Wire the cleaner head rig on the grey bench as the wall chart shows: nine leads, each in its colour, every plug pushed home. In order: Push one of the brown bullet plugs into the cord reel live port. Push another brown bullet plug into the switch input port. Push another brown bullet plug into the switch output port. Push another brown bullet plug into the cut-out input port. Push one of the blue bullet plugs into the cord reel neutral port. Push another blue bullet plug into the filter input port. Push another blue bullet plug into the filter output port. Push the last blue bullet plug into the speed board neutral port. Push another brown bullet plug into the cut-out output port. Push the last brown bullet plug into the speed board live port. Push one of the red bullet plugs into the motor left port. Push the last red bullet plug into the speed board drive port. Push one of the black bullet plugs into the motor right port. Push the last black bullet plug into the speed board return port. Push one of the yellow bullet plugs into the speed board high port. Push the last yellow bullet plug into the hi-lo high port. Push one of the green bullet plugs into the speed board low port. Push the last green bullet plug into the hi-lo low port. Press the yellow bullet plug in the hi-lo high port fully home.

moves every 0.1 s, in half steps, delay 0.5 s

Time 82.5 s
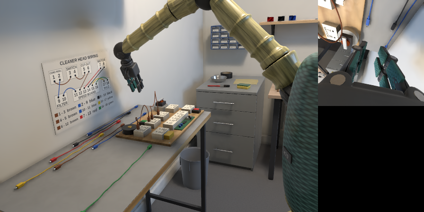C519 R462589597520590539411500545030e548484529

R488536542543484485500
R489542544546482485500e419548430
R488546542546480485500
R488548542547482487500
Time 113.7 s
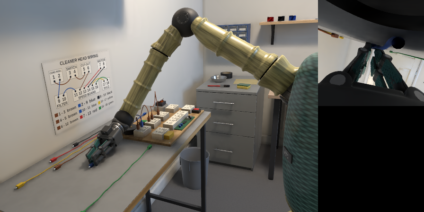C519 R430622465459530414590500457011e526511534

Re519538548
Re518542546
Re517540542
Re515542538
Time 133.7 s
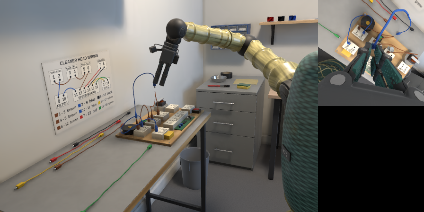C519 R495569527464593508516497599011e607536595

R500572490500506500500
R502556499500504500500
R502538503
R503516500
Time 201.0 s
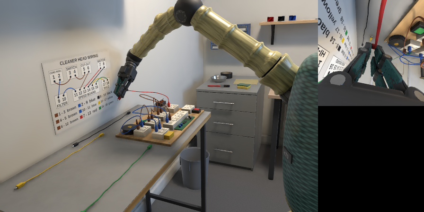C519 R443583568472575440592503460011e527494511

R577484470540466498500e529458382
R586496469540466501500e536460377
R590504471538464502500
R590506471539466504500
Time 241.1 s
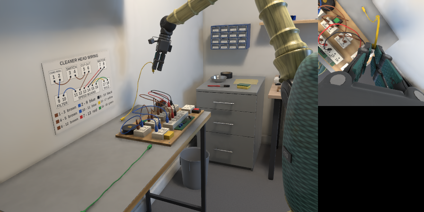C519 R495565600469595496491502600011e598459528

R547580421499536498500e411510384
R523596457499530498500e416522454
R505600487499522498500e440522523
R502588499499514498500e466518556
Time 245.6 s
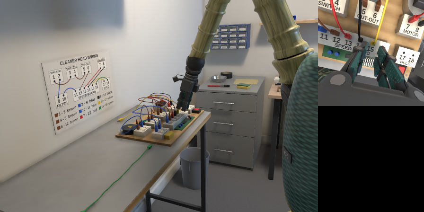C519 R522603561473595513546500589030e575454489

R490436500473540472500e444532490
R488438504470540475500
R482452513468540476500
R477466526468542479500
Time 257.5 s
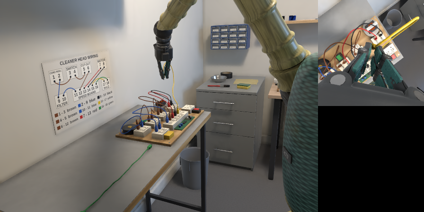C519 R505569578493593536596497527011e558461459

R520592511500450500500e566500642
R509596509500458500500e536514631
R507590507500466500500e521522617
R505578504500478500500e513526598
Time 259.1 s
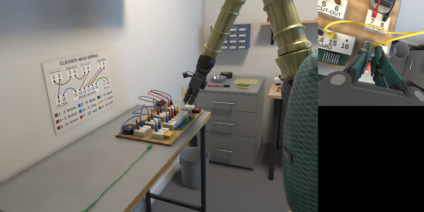C519 R531608585463590523545495589011e597456521

R500518503
R500514500
R500514497
R499516498e502510520
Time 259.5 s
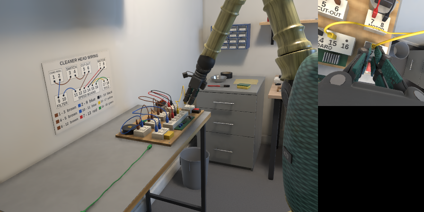C519 R531608585463590523545496589011e597456522

R500520500e495510518
R499522498
R499518498
hold
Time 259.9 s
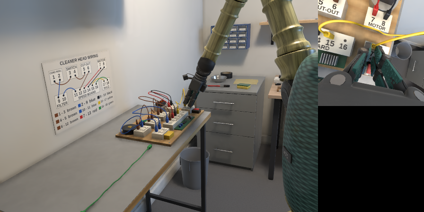C519 R531612585462590522546498589011e599459527

hold
hold
R499506498
R499496498
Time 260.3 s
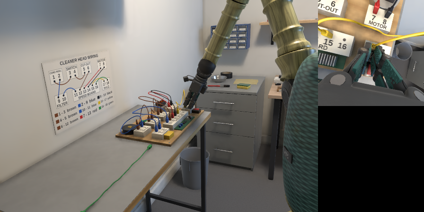C519 R531613585461590522546498589011e599459530

R499494498
R499494498500500500500
hold
hold
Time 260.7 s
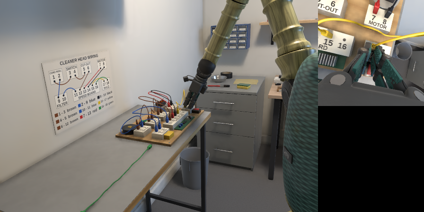C519 R531613585461590522546498589011e598459529

R499496498501500502515
R499498498501500502510
R502500499
hold
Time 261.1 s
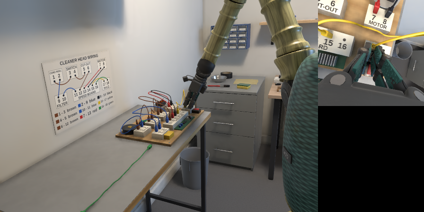C519 R531613585463590521546498589011e595459526

hold
hold
hold
hold
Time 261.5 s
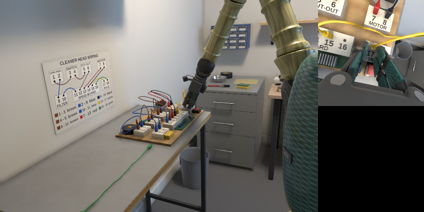C519 R531613585462590521546498589021e597459527

R502500499
R502502499500500500479
hold
hold
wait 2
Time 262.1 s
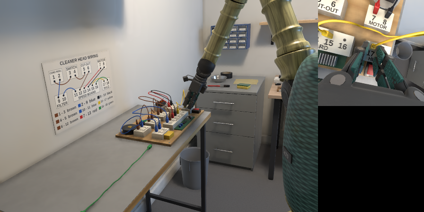C519 R531613585462590521545498589021e597459527

hold
R500504500
R500510500
R500516500
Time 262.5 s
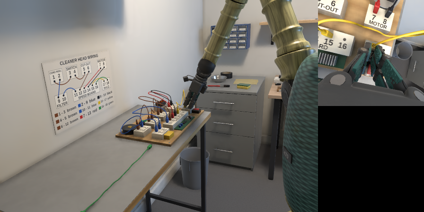C519 R531613585462590521545498589011e598459528

R500522500e494510516
Re490510514
hold
R500522500
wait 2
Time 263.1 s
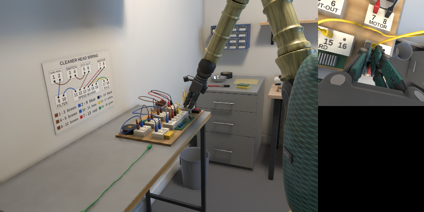C519 R531613585461590521546499589011e599459530

R500510500
R499500498
R499496498
hold
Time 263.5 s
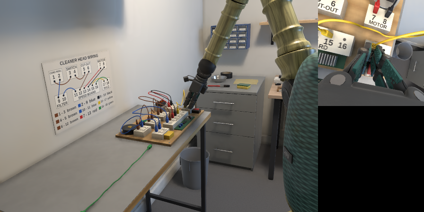C519 R531613585461590522546499589011e598459529

hold
R502498499500500500514
R499500498500500500510
hold
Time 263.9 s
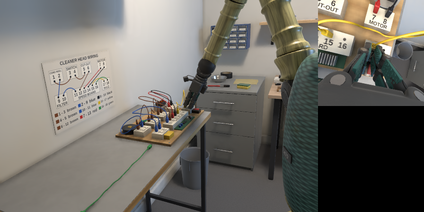C519 R531613585462590521545498589011e595459526

hold
hold
hold
hold
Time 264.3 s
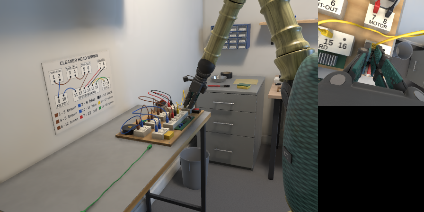C519 R531613585462590521545498589021e595459526

R508478497
R514452492500500500509
R518422487500498500500e481466396
R518402487498494497500e465468370
R512394496495488489500e433482359
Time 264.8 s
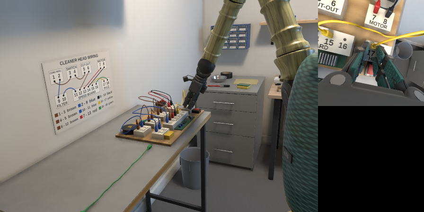C519 R531613585462590521545498589021e594459526

R504394502493482483500e420498373
R495396493491474477500e410514382
R484402470490466468500e411522391
R465426439490464465500e425526404
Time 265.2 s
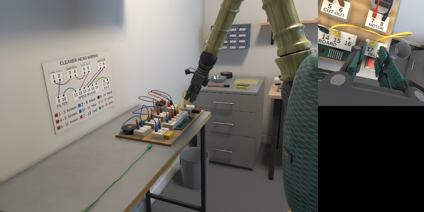C519 R535598583462590520544499590030e590452504

R451462412492464464500e434528407
R444486395495464465500e439534403
R439492389497464465500e446538399
R439494386499464467500e473526414
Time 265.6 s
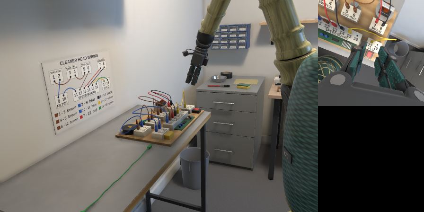C519 R534575580476597508525498597030e573453478

R439496386500464466500e513500449
R439494389501464467500e537484476
R438494387504464468500e538482491
R436496384508466470500e533484501
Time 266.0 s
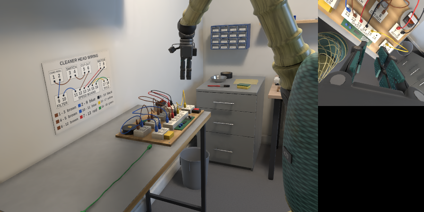C519 R521569556504600502495498600030e560461455

R434494382509466471500e518492497
R437496383507464478500e512496496
R438500380504464488500e516490506
R439504382501464494500e518486522
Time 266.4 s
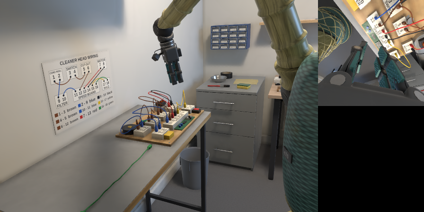C519 R510568534525596508471499596030e565459447

R440512383499462498500e509488538
R445538390498462501500e492500523
R450568401498462501500e470510523
R455586415497464500500e455518519
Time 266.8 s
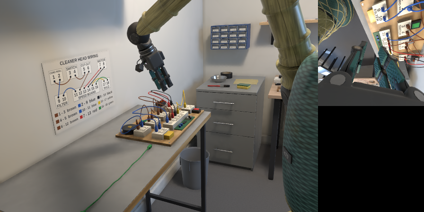C519 R496567508536590524447499585030e568458445

R462588432496468501500e452524505
R469580441497472502500e455522517
R476566448498476501500e459520519
R481552462498480501500
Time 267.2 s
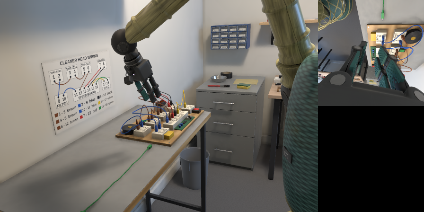C519 R484575484529589535425499566030e566458450

R485538472497486502500
R491524480498492501500
hold
R499502498
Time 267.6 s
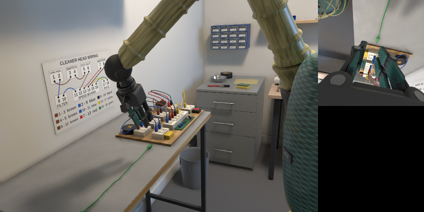C519 R477592471522589539412500548030e556464452

hold
hold
R500506507509498496500e488510496
R500514514522498489500e470522489
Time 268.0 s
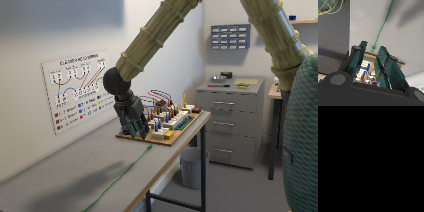C519 R474598467519590540409500542030e552466450

R501524519535498483500e451538478
R502528523543498482500e437552476
R502534528548498478500e427564483
R502536528550498477500e419574493
R504538529551498479500e419580496
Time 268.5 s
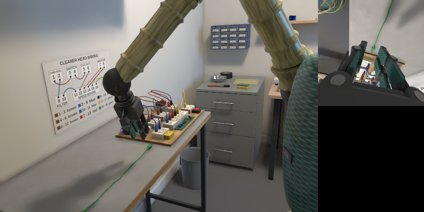C519 R475599468520587545409500541030e549468449

R506538533549498480500e422582501
R512536541537498484500e435566529
R517534549525498490500e455544537
R519526548514498495500
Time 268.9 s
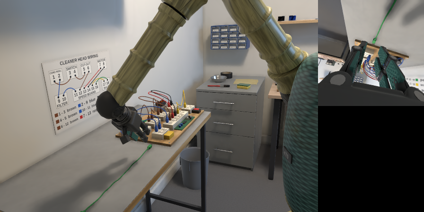C519 R475606474531564570409500541030e534481446

R516516533
R508506514
R503502505
hold
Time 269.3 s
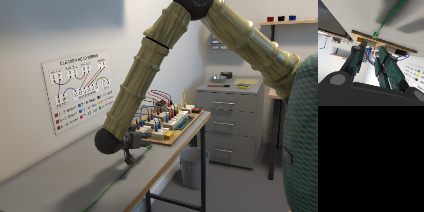C519 R476614482537535586408500540030e520495451

R501498502
hold
R500500500
R499502496
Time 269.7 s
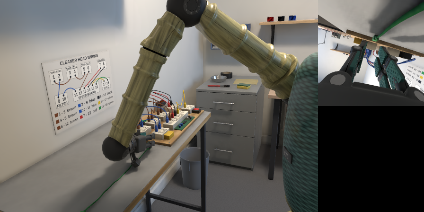C519 R479617488537531588408500539030e519497452

hold
hold
hold
R498512501502504499493
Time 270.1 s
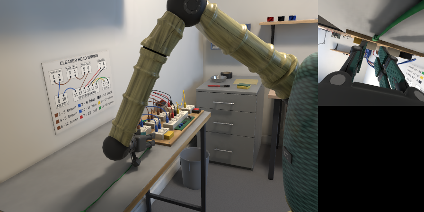C519 R479617489537531588408500539030e519496452

R498522501502506499500
R500524500
R503518500500502500500
R502510499
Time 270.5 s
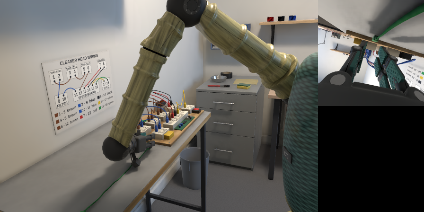C519 R479617488537531588408500539030e519497452

hold
hold
R500504500500500500477
hold
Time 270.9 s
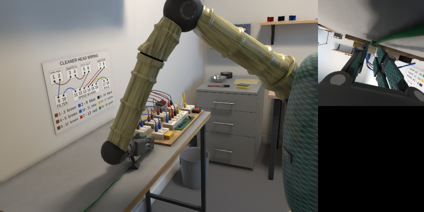C519 R479621488540530587409500542023e516501451

R500504500
hold
hold
hold
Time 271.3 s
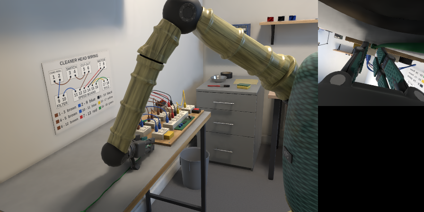C519 R479622488540530587409499542020e516501451

R500480503492500503500e514474524
R497454507485500506500e533446540
R489428515476500512500e553422561
R476418522467500516500e564412584
R459424532459500522500e567420612
R447432542456500524500e565436630
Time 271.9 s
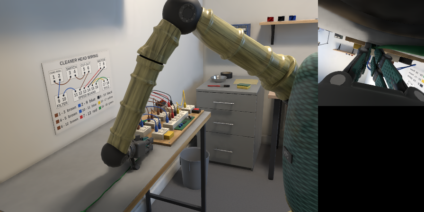C519 R479622488540530587409500542011e517500453

R440438547451500525500
R440442547451500525500
R439444545452504526500
R438446544454508528500
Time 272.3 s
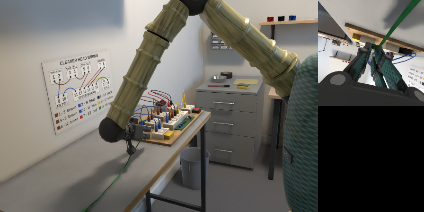C519 R475606492536551578409499542011e530482471

R443450545454512528500
R445450544454514528500e548522628
R443452540455514529500e545532620
R442454539457514530500e541534608
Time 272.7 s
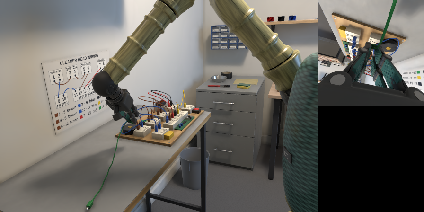C519 R462592502524581554410498543011e543474501

R441454534459514532500e540538599
R440450533460516533500e536542590
R433444540466518531500
R431438551474522526500
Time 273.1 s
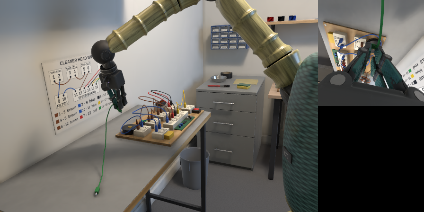C519 R449581512508598520415496552011e553479528

R461448574486526515500
R502466601495528506500
R536482614500526503500
R553494617501526502500e562502542
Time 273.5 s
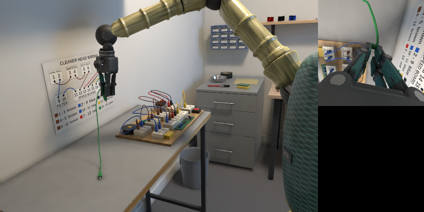C519 R436570520485598490422495563011e560487546

R557500616502526499500e564506543
R560502617502524499500e559506539
R560502617502524499500e557504533
R560500617500524497500e553508531
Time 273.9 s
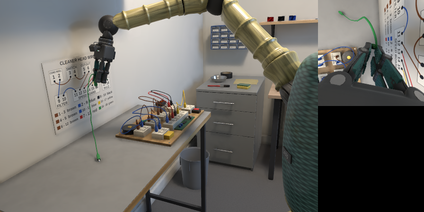C519 R431560539473595484437494577011e567489554

R560500620502524496500e550510529
R560500620503526498500e547510525
R559500615502526499500
R559498615502524499500
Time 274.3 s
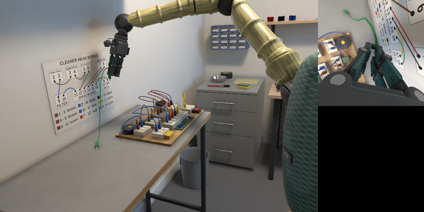C519 R443560565470595490452494588011e581491563

R559500615502524499500
R559502605502526499500
R551504559503520498500
R539506510503512498500e525472483
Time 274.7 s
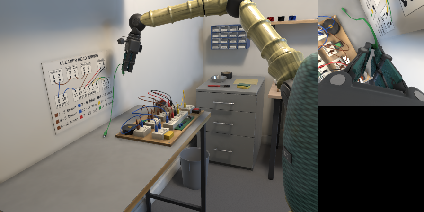C519 R456560591469595495469495595011e593494570

R532506483502510499500e510446459
R534502479500510497500e492424430
R537498476502510499500e482424422
R533498474502510499500e484442435
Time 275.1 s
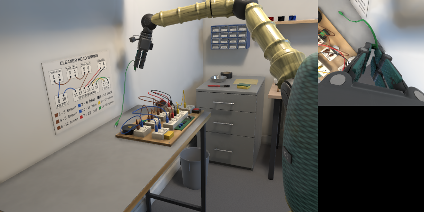C519 R469561615468595501487495599011e601495573

R539502468502510499500e482450437
R545512453502512499500e480444419
R554520445502514499500e477444408
R562522442499516498500e479448405
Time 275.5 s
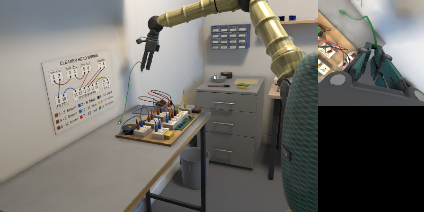C519 R477564615469595503495495600011e602479558

R574528438499518498500e480448395
R583536437499520498500e481448379
R590538422497522500500e481454369
R593530406499524498500e481462362
